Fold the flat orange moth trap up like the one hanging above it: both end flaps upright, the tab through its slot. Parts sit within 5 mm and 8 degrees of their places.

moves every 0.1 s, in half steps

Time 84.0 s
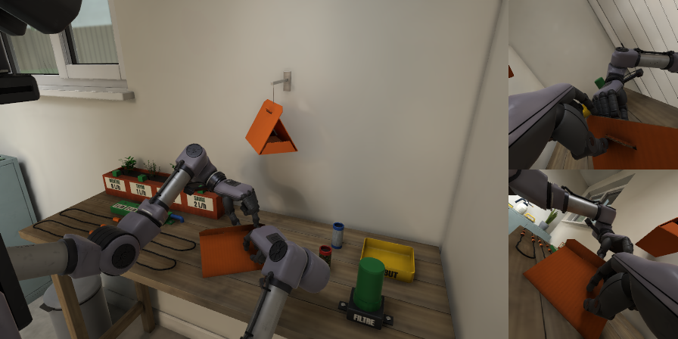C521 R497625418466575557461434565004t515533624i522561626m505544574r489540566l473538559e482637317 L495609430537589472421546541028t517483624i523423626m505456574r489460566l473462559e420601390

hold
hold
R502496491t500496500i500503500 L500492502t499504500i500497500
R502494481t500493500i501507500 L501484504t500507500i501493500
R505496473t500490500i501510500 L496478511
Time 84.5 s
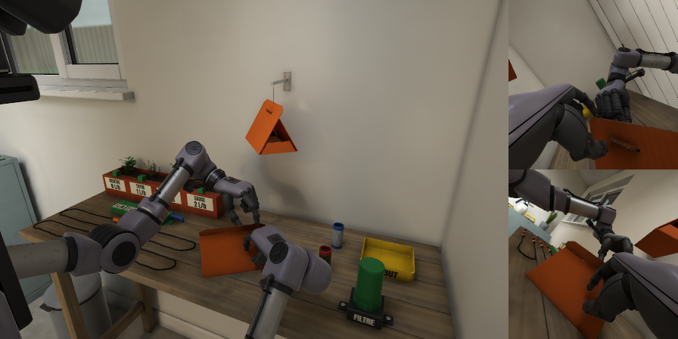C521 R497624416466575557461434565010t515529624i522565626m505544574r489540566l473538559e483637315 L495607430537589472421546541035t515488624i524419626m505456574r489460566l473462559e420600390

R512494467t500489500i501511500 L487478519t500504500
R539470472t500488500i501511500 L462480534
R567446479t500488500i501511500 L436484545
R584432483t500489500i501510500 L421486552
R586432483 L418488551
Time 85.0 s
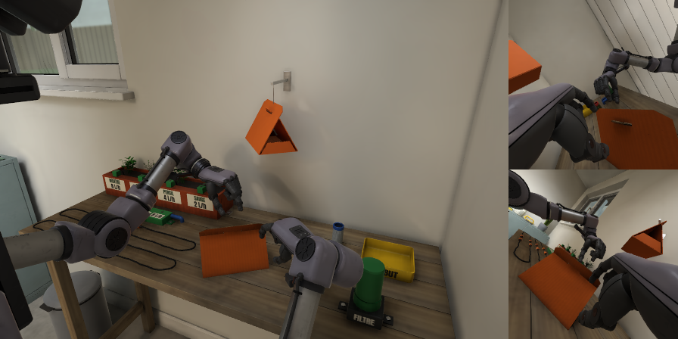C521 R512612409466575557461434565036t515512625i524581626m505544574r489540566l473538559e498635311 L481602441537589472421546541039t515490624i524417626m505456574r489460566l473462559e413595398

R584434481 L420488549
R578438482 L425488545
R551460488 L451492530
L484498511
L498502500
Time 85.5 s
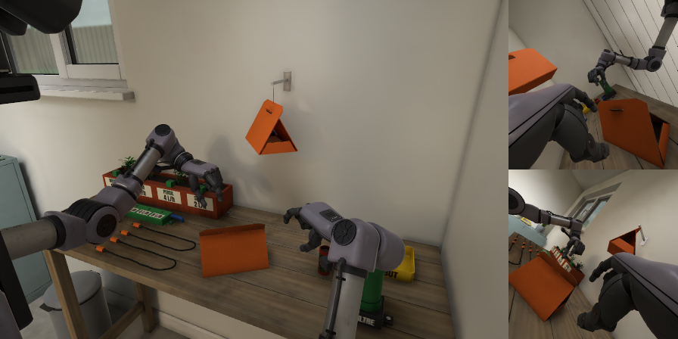C521 R525602406466575556461434565039t515509625i524583626m505544574r489540566l473538559e516627308 L468601449537589472421546541039t515490624i524417626m505456574r489460566l473462559e404590404

R498500500
hold
hold
hold
hold
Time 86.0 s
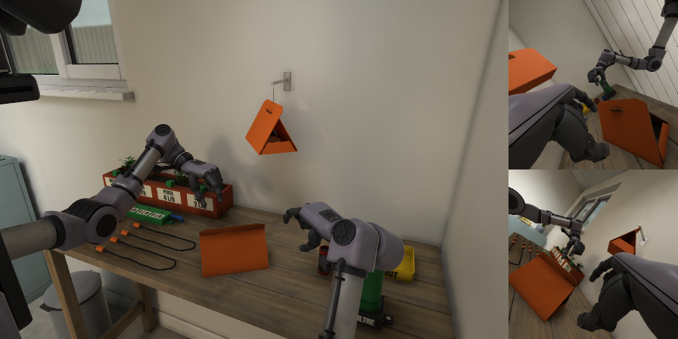C521 R525602406466575557461434565039t515509625i524583626m505544574r489540566l473538559e516627308 L468601449537589472421546541039t515490624i524417626m505456574r489460566l473462559e404590404

hold
hold
hold
hold
hold
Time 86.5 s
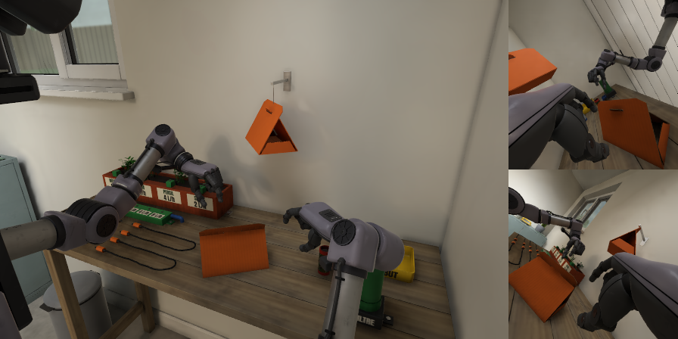C521 R525602406466575557461434565039t515509625i524583626m505544574r489540566l473538559e516627308 L468600449537589472421546541039t515490624i524417626m505456574r489460566l473462559e404590404

done
